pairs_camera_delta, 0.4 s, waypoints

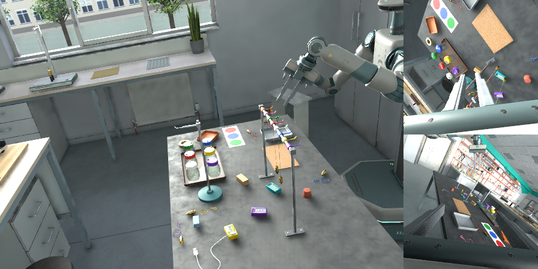R 549 -309 1987, -37 54 -75, -91 -38 17, 128. L 341 -141 1434, -39 76 51, 83 54 -16, 24. Base. Camera 932, -15 -87 -46

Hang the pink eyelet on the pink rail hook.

R: position x=+0 y=+0 z=+0 | L: position x=+37 y=+13 z=+177 rotation rx=-8.7 ry=+25.6 rz=+13.6 | base forward=+0 left=+0 turn_left=+0.0
